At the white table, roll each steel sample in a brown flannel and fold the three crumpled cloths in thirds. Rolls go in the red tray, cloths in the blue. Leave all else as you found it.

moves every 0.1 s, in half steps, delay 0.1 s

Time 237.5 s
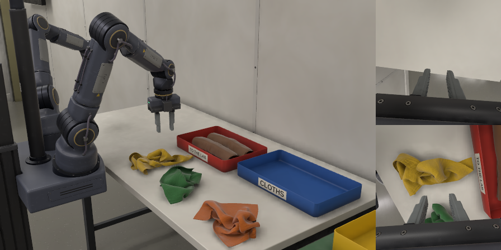C519 R474643642500600502592499539040e440544582 L380646794508600506417510445030e336556730

R487530524497466500500
R493520513497480500500
hold
R499498499
R499498499
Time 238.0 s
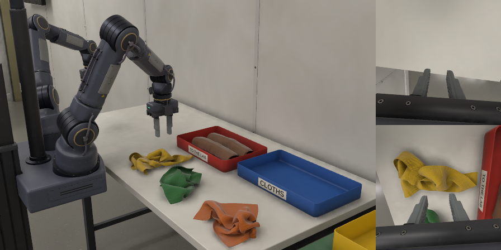C519 R473649646500600499583501555040e447546587 L380646794508600506417510445030e336556730

R500498500500496500483
R511500506500484500500
R520500512501472499500
R524502513501466501500
R524500513500464500500
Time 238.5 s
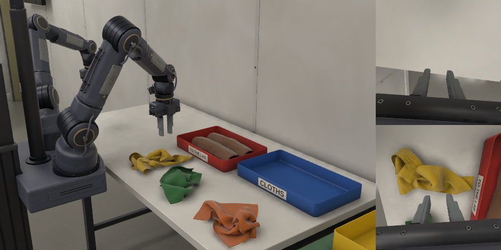C519 R475649648500600500575500566023e448547588 L380646794508600506417510445030e336556730

R521502513500464500500
R519502515501464499500
R521504513501466499500
R521504513500464500500
R520504512500464500500
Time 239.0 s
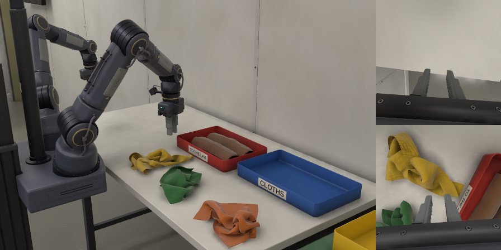C519 R481650652500600500550500587023e454550590 L380646794508600506417510445030e336556730

R518506510500464500500
R517506509503466500500
R517506512503466500500
R518508510500464500500
R517510509500464500500
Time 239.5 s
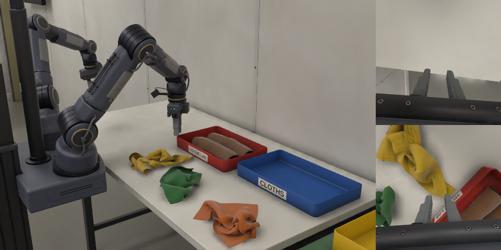C519 R486651656499600500519500598023e459554592 L380646794508600506417510445030e336556730

R514510509500464500500
R513510507501464499500
R513510507501464499500
R513510507500464500500
R513512507500466500500
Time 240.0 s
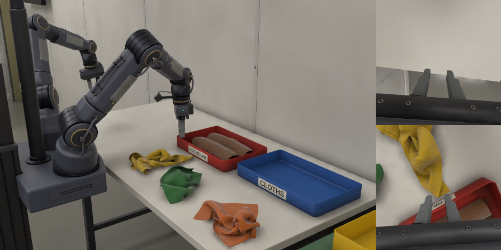C519 R490654658500600500486500599023e464558594 L380646794508600506417510445030e336556730

R513512507500466500500
R511514506500464500500
R510514504501464499500
R510516504503464500500
R508516503501466501500
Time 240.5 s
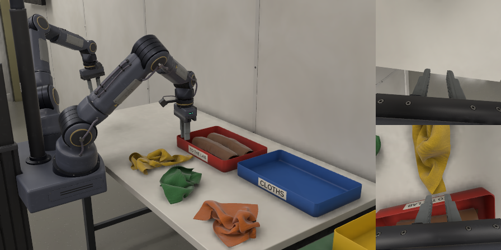C519 R493658660500600500455500589023e468562595 L380646794508600506417510445030e336556730

R508522503500480500500
R507530504
R507538504
R504542502
R501528499
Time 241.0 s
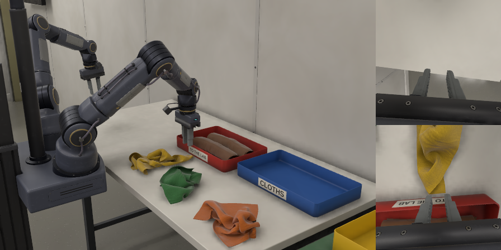C519 R495666662499600500444500583023e472567598 L380646794508600506417510445030e336556730

hold
hold
hold
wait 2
R500516500
R500534500
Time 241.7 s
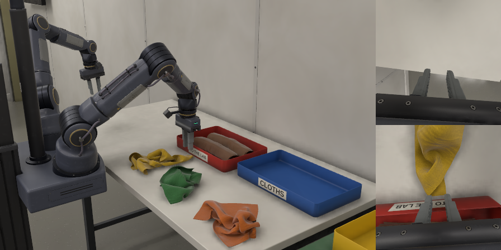C519 R496669662500600500445500583023e473569599 L380646794508600506417510445030e336556730

R500538500
R500530497
R500522497
R500516497
R499510499
